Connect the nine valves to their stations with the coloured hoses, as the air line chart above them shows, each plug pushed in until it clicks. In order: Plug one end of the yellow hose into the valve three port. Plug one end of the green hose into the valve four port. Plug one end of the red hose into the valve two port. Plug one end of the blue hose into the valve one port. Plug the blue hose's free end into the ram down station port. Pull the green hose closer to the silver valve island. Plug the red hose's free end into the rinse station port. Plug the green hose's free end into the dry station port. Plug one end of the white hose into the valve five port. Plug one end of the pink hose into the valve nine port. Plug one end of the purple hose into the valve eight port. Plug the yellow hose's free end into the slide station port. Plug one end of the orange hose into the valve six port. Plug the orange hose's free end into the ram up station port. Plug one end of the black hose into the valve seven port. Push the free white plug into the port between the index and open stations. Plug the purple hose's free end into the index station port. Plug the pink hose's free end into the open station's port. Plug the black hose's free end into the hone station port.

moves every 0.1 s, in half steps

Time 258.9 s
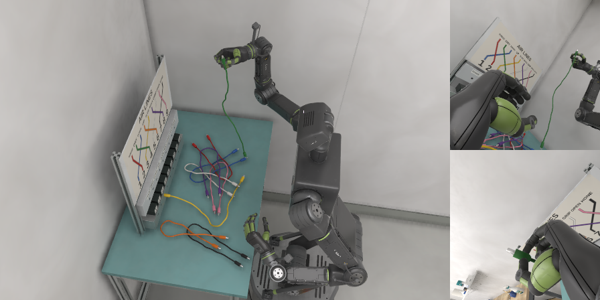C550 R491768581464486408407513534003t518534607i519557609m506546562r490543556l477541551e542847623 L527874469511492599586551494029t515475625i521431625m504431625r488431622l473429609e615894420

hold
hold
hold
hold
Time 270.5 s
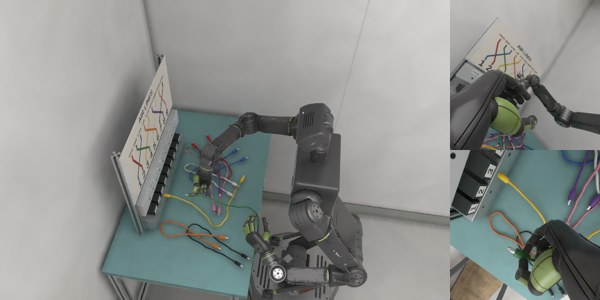C550 R455896511466543416494588548002t518534607i518557609m506546562r490543555l478542551e522867594 L526874469511492599586551495029t515475625i521431625m504431625r488431622l473429609e615894420

R479580582522518489500t501515491i503484489
R478576586523518491500t501513493i503486491
R476570582521518494500t501514492i503485490
R470564577516518497500r500499500
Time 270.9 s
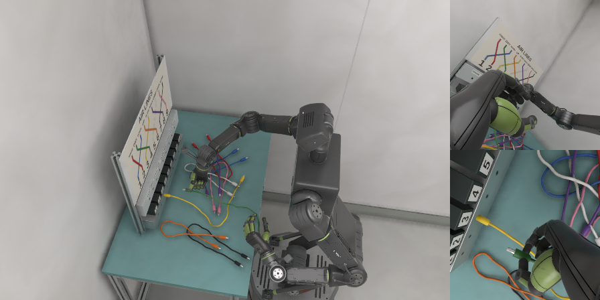C550 R450914529459558429506579561002t518534607i519557609m506546562r490544555l478542551e524868597 L526874469511492599586551495029t515475625i521431625m504431625r488431622l473429609e615894420

R464560566511520502500
R459552553507520505500t501513493i502486491
R458542537505516507500t502514492i503485490
R460532526502514508500t502517490i503483488
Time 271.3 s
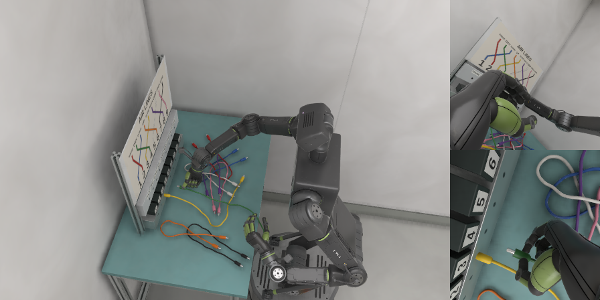C550 R441925540449559438511576564003t518534607i519557609m506546562r490543555l478542551e525871596 L526874469511492599586551495029t515475625i521431625m504431625r488431622l473429609e615894420

R467524519502512508500t501515492i502485490
R474516513502508508500t501513493i503486491
R487508507
hold
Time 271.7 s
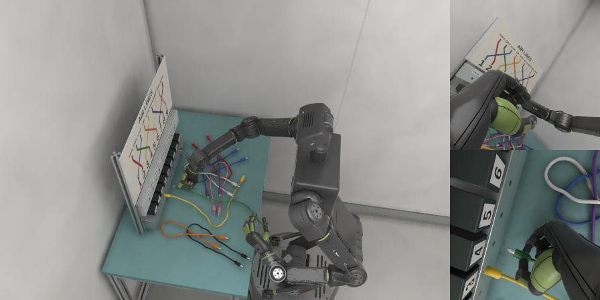C550 R436928542443558441511576564002t518534607i519557609m506546562r490543555l478542551e524873593 L526874469511492599586551495029t515475625i521431625m504431625r488431622l473429609e615894420

hold
hold
hold
hold
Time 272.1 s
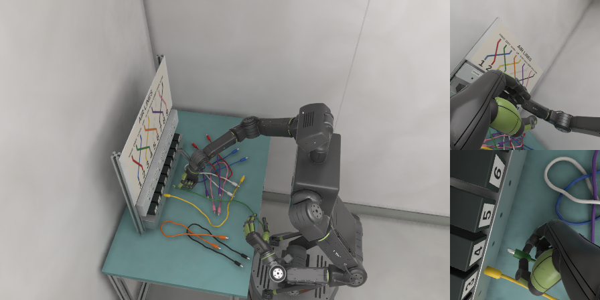C550 R436928542443558441511576564002t518534607i519557609m506546562r490543555l478542551e524873593 L526874469511492599586551495029t515475625i521431625m504431625r488431622l473429609e615894420

hold
R503496504
hold
R500498502
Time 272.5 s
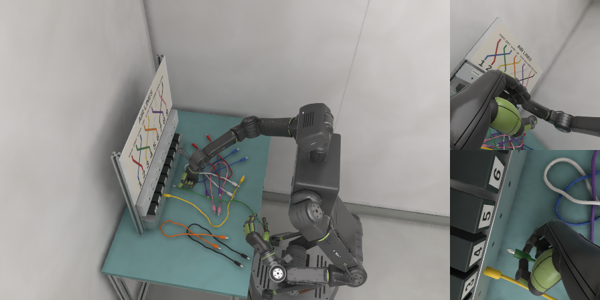C550 R436928543443558441511576564003t518534607i519557609m506546562r490543555l478542551e525873594 L526874469511492599586551495029t515475625i521431625m504431625r488431622l473429609e615894420

hold
hold
hold
hold
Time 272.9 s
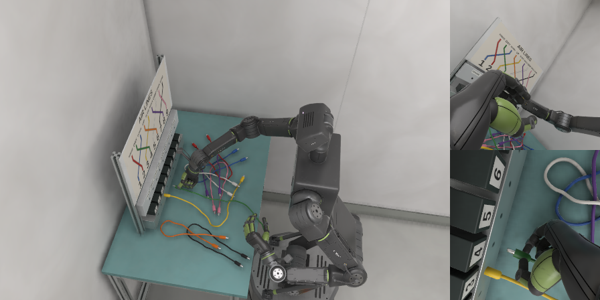C550 R436928543443558441511576564003t518534607i519557609m506546562r490543555l478542551e524873593 L526874469511492599586551495029t515475625i521431625m504431625r488431622l473429609e615894420

hold
hold
hold
hold
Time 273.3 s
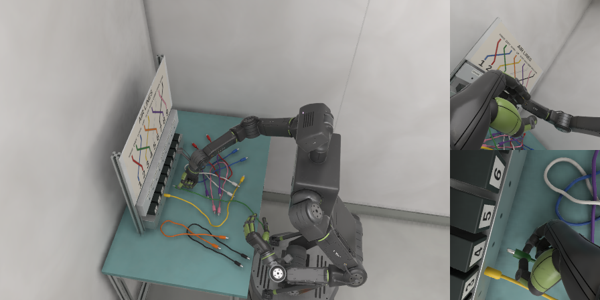C550 R436928543443558441511576564003t518534607i519557609m506546562r490543555l478542551e524873593 L526874469511492599586551495029t515475625i521431625m504431625r488431622l473429609e615894420

R498498502500498498500
R493498504499496494500
R488498502498494492500
R486498503498492492500
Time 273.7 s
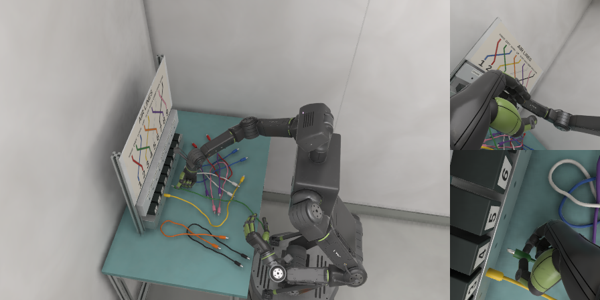C550 R434928543448560439513576563003t518534607i519557609m506546562r490543555l478542551e523872591 L526874469511492599586551495029t515475625i521431625m504431625r488431622l473429609e615894420

R484496503498492492500
R486498503499492494500
R490498502499492494500
R493498504499494494500
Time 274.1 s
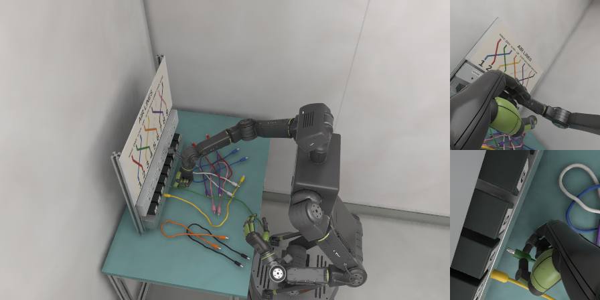C550 R431928543455562435513576563003t518534607i519557609m506546562r490543555l478542551e520870587 L526874469511492599586551495029t515475625i521431625m504431625r488431622l473429609e615894420

R496496503
hold
hold
hold
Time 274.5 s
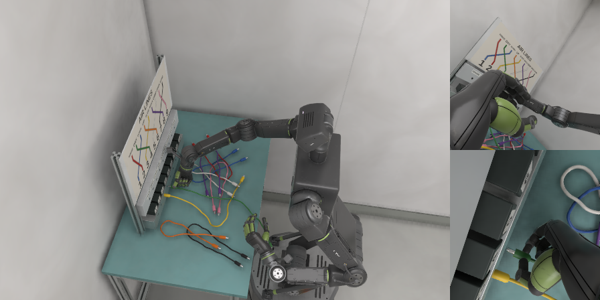C550 R431928544456562435513576563003t518534607i519557609m506546562r490543555l478542551e519869586 L526874469511492599586551495029t515475625i521431625m504431625r488431622l473429609e615894420

hold
hold
hold
hold
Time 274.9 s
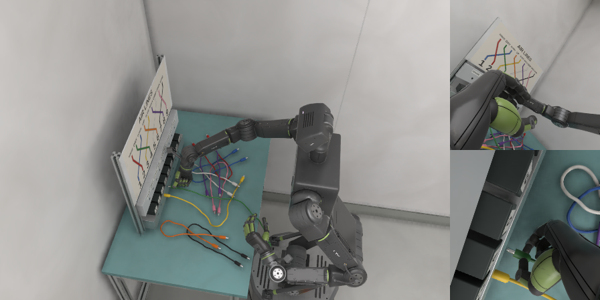C550 R431928544456562435513576563003t518534607i519557609m506546562r490543555l478542551e519869586 L526874469511492599586551495029t515475625i521431625m504431625r488431622l473429609e615894420

hold
hold
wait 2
R500498502
R498498502
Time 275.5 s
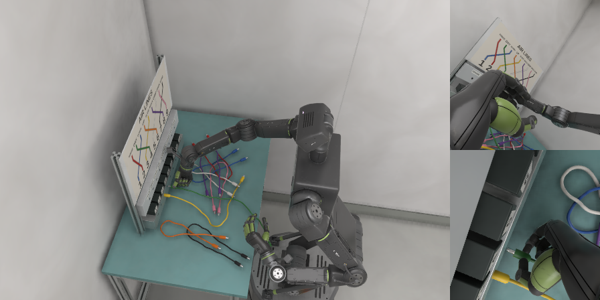C550 R431929544456562435514576563003t518534607i519557609m506546562r490543555l478542551e519869586 L526874469511492599586551495029t515475625i521431625m504431625r488431622l473429609e615894420

R494498501
R492496502
R492496502
R494498501
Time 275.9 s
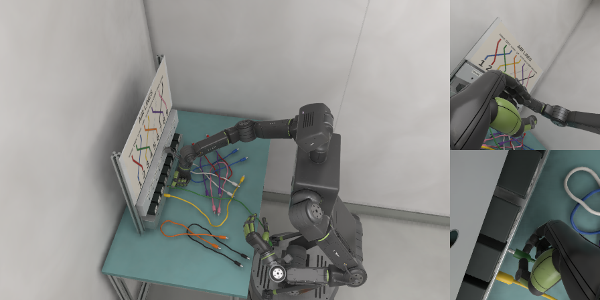C550 R429928544456562435514576563003t518534607i519557609m506546562r490543555l478542551e518869584 L526874469511492599586551495029t515475625i521431625m504431625r488431622l473429609e615894420

hold
Rt503515492i503485490l500499500
Rt503517490i503483488m500499501
R500498502t503513493i503486491r500501500
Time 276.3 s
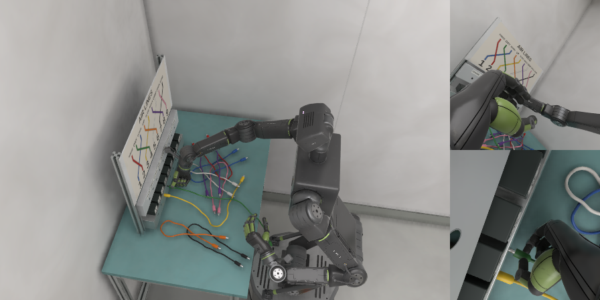C550 R429928544456562435513576563002t518534607i518557609m506545562r490543555l478542551e518869583 L526874469511492599586551495029t515475625i521431625m504431625r488431622l473429609e615894420

Rt503516491i504484489
Rt503519489i504482487
Rt503521487i505480485
Rt503524485i505478483
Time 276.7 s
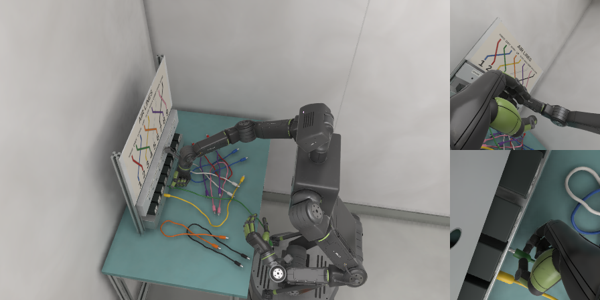C550 R429928544456562435513576563002t518534607i518556609m506545563r490544555l478542551e518869583 L526874469511492599586551495029t515475625i521431625m504431625r488431622l473429609e615894420

Rt504526483i506476481
R499498504500498500500t504527482i506475480
R495498505500496502500i506475479
R491498508497496505500
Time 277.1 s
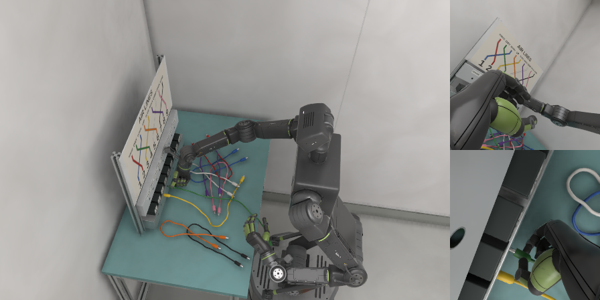C550 R428928544457562434511576564002t518534607i518557609m506545563r490544555l478542551e518869583 L527874469511492599586551495029t515475625i521431625m504431625r488431622l473429609e615894420

R489498508489496506500
R485496509483500507500
R487496509481502508500
R485492509485504507500
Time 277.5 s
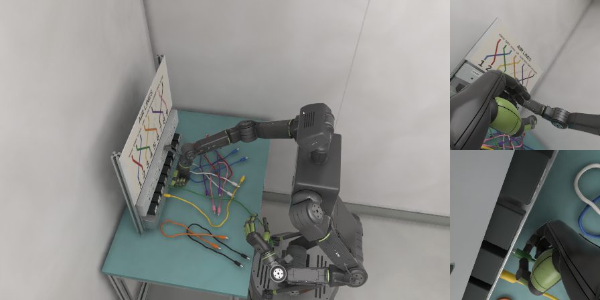C550 R427928544454552428508583555001t517534607i518557609m506545563r490544555l478542551e520871585 L527874469511492599586551495029t515475625i521431625m504431625r488431622l473429609e615894420

R485488507499504504500
R485486505515502501500
R485490505526500499500
R483494505534500497500t504525482
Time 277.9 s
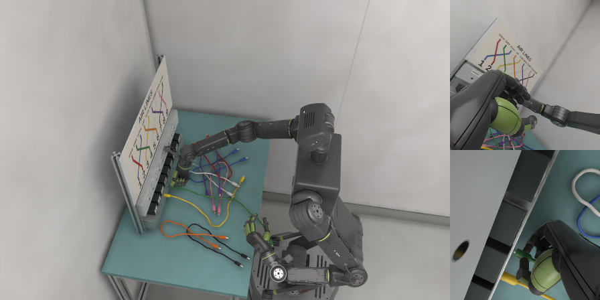C550 R427928544455561435509576564001t517535606i518557609m506545563r490544555l478542551e518869583 L527874469511492599586551495029t515475625i521431625m504431625r488431622l473429609e615894420

R483496505538500497500
R483498505536500497500
R480494504528500498500
R480490504
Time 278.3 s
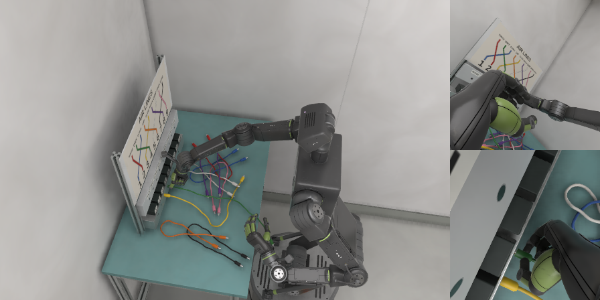C550 R426928545456575450511559580001t516535606i518558609m506545563r490544555l478542551e514865575 L527874469511492599586551495029t515475625i521431625m504431625r488431622l473429609e615894420

R481486506495500503500
R483484505479500506500
R483488505469500508500
R483492505463500507500
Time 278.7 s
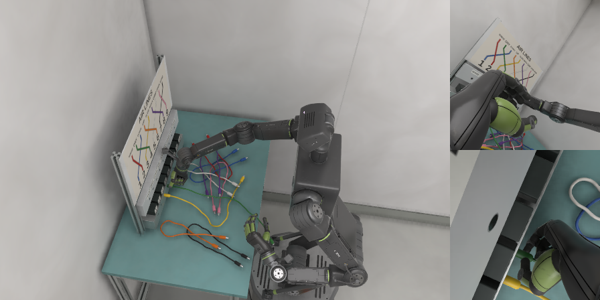C550 R425928545455565439510572569001t515536606i518558609m506545563r490544555l478542551e516866578 L527874469511492599586551495029t515475625i521431625m504431625r488431622l473429609e615894420

R481494506463500507500
R481492506467500509500
R479488506479500508500
R478486504495500505500
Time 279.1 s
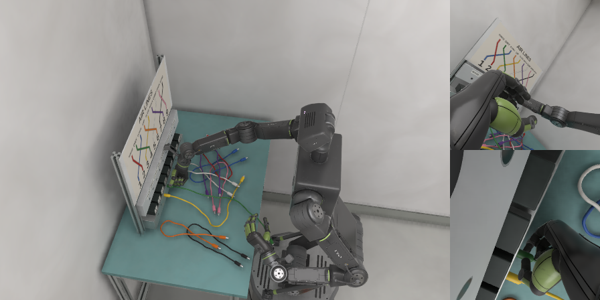C550 R425928545453551428509584554001t514536606i518558609m506545563r490544555l478542551e518870582 L527874469511492599586551495029t515475625i521431625m504431625r488431622l473429609e615894420

R478482504509500502500
R482484503517500503500
R488490502517500503500
R496496503513502506500
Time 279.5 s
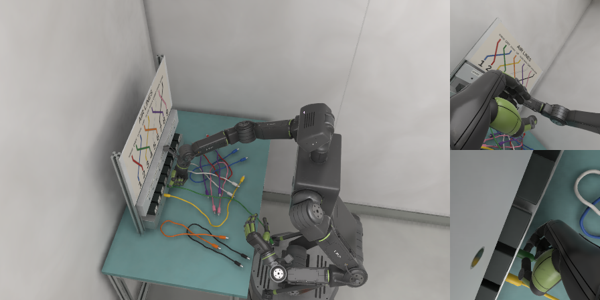C550 R425928545453559434509577563001t515536605i518559609m506545563r490544555l478542551e517868581 L527874469511492599586551495029t515475625i521431625m504431625r488431622l473429609e615894420

R503500504507504507500
R507504503503504505500
R507504503501504504500
R507502503
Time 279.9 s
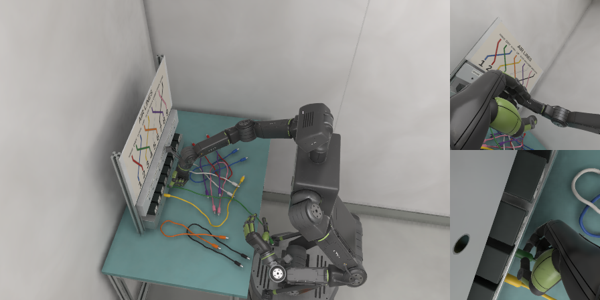C550 R425928545449558437508577564001t516536606i518558609m506545563r490544555l478542551e519869585 L526875469511492599586551495029t515475625i521431625m504431625r488431622l473429609e615894420

hold
hold
Rt503516491i504482489
Rt500503499i500496499
Rt500499500i500502500
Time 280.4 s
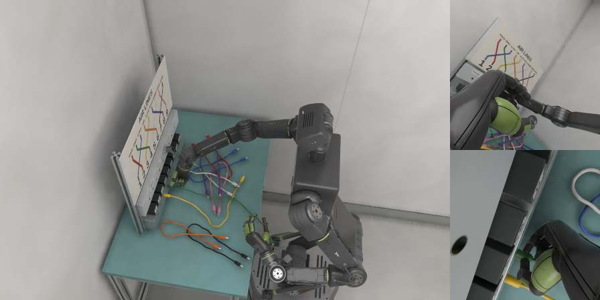C550 R425928545449558437508577564002t516535606i518558609m506545563r490544555l478542551e519869585 L526875469511492599586551495029t515475625i521431625m504431625r488431622l473429609e615894420

Rt500497500i500504500
Rt500493500i499509499m500500502r500499501l500499501
Rt500489500i499512498m500499506r500497503
Rt500488501i499508499r500497506l500499504
